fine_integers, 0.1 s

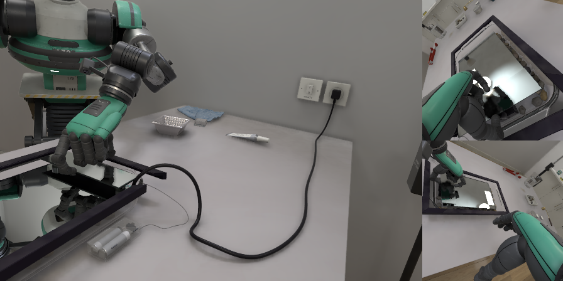R 505 -171 208, 0 0 -100, 100 0 0, 96, tips 15 -12 123, 21 106 124, 4 106 125, -13 107 122, -28 104 102. L 693 31 57, -4 2 -100, -63 78 4, 31, tips 15 -16 107, 16 -79 109, 6 -45 63, -10 -43 56, -22 -42 51. Camera 1226 2 304, -84 44 -32, 42 90 11
50525,-17108,20785,-22210,-22208,19,9600,1495,-1203,12307,2111,10564,12424,395,10632,12533,-1255,10667,12163,-2815,10435,10223,69267,3130,5738,10391,-29322,-485,3098,1455,-1616,10741,1556,-7948,10910,609,-4480,6283,-1045,-4335,5558,-2212,-4195,5110

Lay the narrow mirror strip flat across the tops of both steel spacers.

50510,-17129,20797,-22218,-22206,12,9600,1492,-1200,12307,2113,10562,12425,393,10631,12533,-1256,10666,12164,-2816,10434,10224,69195,3100,6109,10393,-29321,-485,3604,1373,-1240,11111,1485,-8293,11362,608,-4482,6274,-1021,-4282,5560,-2140,-4112,5091
